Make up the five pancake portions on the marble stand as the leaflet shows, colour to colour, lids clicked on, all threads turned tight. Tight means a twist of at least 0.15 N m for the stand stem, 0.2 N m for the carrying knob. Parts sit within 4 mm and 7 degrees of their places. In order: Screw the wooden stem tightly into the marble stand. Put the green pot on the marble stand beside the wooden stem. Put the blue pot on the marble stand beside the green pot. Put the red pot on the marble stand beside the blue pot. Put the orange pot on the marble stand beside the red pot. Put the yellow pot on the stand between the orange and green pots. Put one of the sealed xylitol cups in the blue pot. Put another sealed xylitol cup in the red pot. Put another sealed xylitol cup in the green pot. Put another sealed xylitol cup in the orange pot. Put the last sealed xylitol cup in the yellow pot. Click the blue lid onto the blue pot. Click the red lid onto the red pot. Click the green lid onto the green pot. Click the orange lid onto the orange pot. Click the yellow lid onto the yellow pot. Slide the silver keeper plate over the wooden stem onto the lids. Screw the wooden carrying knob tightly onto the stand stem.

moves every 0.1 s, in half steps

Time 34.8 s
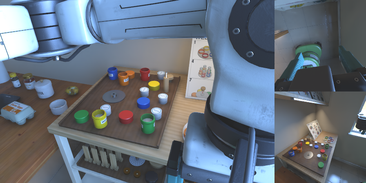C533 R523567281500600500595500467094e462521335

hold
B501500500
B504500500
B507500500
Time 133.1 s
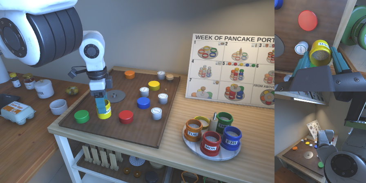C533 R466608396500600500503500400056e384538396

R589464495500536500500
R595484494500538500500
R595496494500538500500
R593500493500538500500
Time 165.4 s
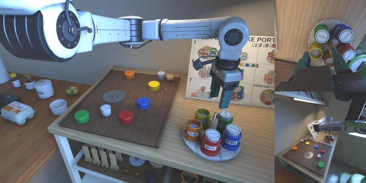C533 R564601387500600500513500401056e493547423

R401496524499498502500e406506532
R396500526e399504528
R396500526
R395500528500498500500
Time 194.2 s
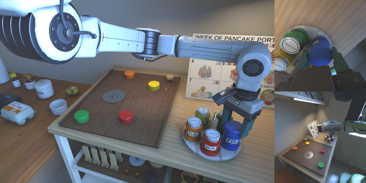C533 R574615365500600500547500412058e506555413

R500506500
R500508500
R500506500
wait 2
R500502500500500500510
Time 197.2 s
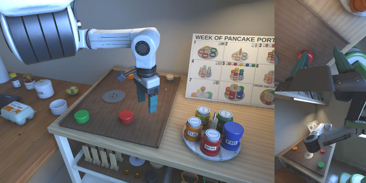C533 R503611395500600500549500413066e428552424

R413558536500498500500e386500450
R418550535
R426540530
R445526521
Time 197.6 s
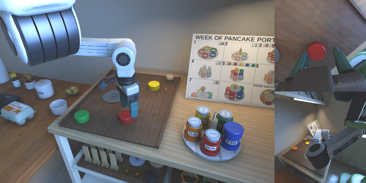C533 R488620401500600500550500413066e407551413

R469512512
R487504506
hold
hold
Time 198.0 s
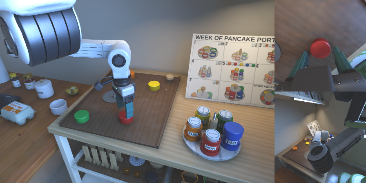C533 R484622403500600500550500413066e402551410

hold
R500506500500500500506
R500516500
R500526500
R501530498
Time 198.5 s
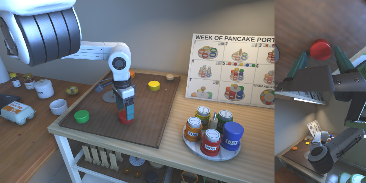C533 R484625403500600500550500413072e402552410

R501528498
R500522500
R500512500
hold
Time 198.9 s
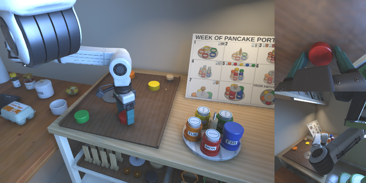C533 R484630403500600500550500413072e403555409

hold
hold
R500498500500500500481
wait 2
R500500500
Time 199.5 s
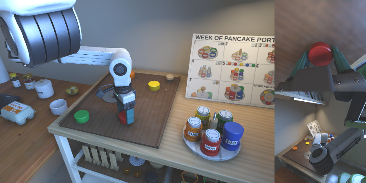C533 R484630403500600500550500413062e403555409

hold
hold
R500496500
R500490500500500500496
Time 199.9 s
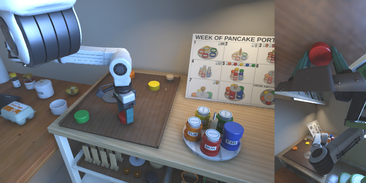C533 R484629403500600500550500413057e403555409

R505472496
R512450491
R529434483e528476531
R547426472
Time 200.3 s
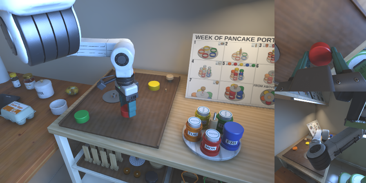C533 R488618400500600500550500413057e405551412

R565432462
R576446455
R584466450
R588484448e626520539
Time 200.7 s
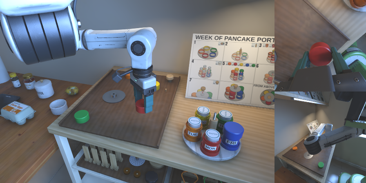C533 R502609392500600500550500413057e426552423

R590494447e630520529
R591498445e630522517
R590500447e627522506
R589500446e623518497
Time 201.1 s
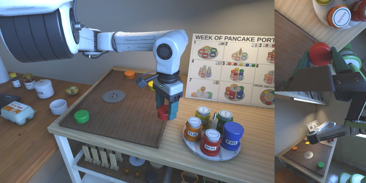C533 R524608379499600500550500413057e453557427

R589500446e621514489
R589500446e615510483
R590500447e612506477
R588498448e605504470
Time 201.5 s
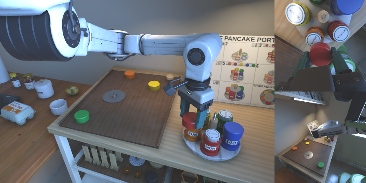C533 R543608368499600500550500413057e479559423

R577500453e588500471
R565504462
R546504474
R525504485
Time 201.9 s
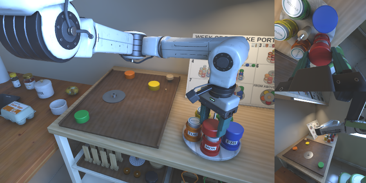C533 R555609361500600500550500413057e495559417

R510502495
R504500498
hold
hold
hold
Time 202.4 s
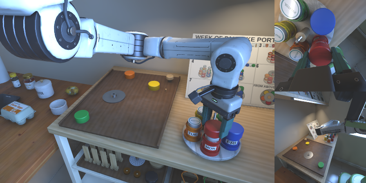C533 R556609360500600500550500413057e496559417

R500510500
R500522500
R500524500
R500520500
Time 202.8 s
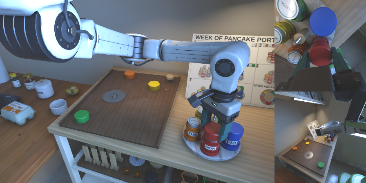C533 R556612360500600500550500413057e495561416

R500516500
R500514500500500500505
hold
hold
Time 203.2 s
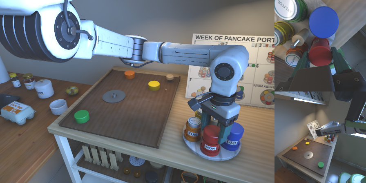C533 R556615360499600500550500413058e495562416

R498504499
hold
hold
hold
R500500500
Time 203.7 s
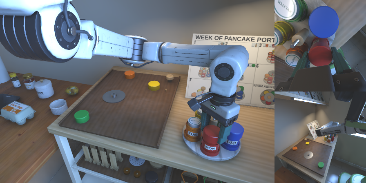C533 R556615360499600500550500413058e495562416

R500496500
R500492500
R500490500
hold
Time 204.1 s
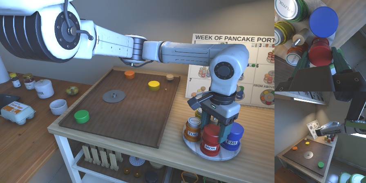C533 R556614360500600500550500413058e495562416

hold
hold
R500490500
R498480499
R493474503
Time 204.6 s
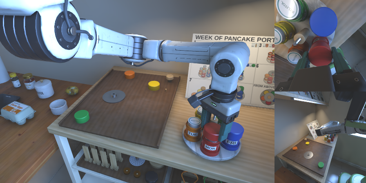C533 R556612360500600500550500413058e495561416

R485474510e490482513
R464482521e466486522
R443494533e440496527
R425500543e413502532
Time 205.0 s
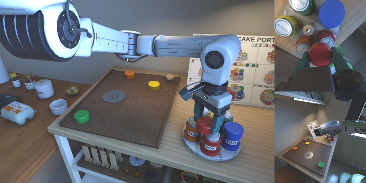C533 R548608365500600500550500413058e488559420

R413500551
R409500555
R406500555
R406498555e377486514
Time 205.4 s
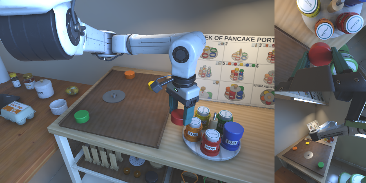C533 R530608376500600500550500413058e464559426

R407500554e377478507
R409504555
R409510555
R410524553
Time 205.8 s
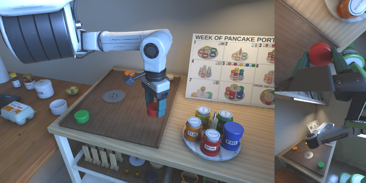C533 R510609388500600500550500413058e436555425

R413538551
R416550550e387486455
R421556546e400486453
R433556541
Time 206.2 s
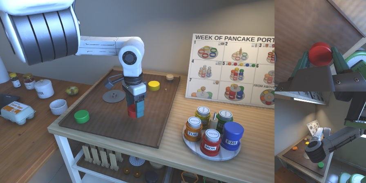C533 R492619398500600500550500413058e412553416

R445552532
R465538519
R483526509
R496516502
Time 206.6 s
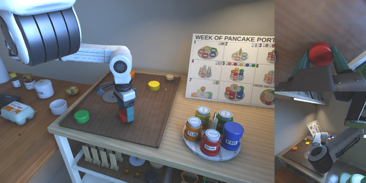C533 R484628403500600500550500413058e403553410

R499512502
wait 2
R501500498500500500510
R501500498500500500508
hold
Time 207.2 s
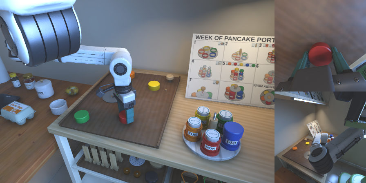C533 R484630403500600500550500413058e403554409

R500500500
hold
hold
R500498500
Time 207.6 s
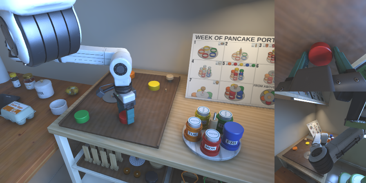C533 R484630403500600500550500413066e403554409

R500494500
R498486499
R498472499
R498464499
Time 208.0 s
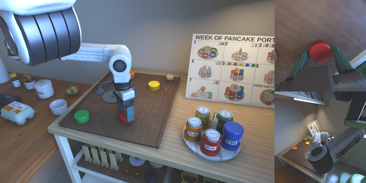C533 R484625403500600500550500413066e403553410

R498468499
R500480500
R500490500
hold
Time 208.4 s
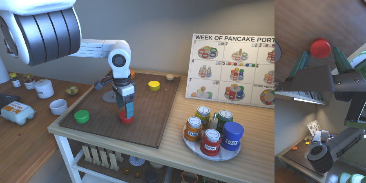C533 R484622403500600500550500413066e402550410

hold
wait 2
R500508500500500500506
R502518501
R502526501
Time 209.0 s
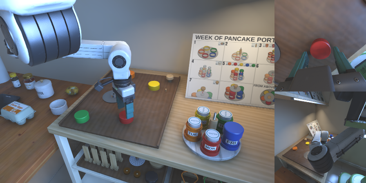C533 R484623403500600500550500413066e402551410

R501530498
R501528498
R500522500
R498512499
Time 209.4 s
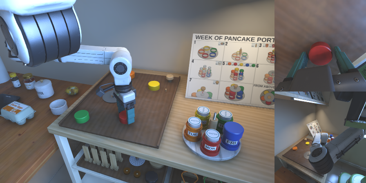C533 R484629403500600500550500413072e403555409

hold
hold
hold
R500500500500500500481
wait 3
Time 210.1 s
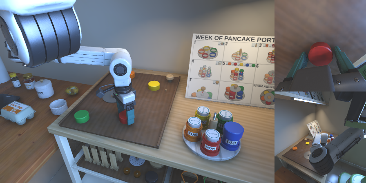C533 R484630403500600500550500413068e403555409

hold
hold
hold
hold
R500494500500500500495
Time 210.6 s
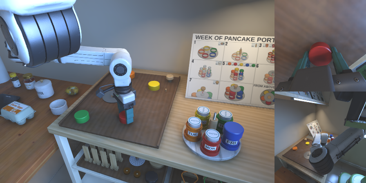C533 R484630403500600500550500413057e403555409

R502488501
R507472497e504484512
R512450491e512476519
R527434482e527478528
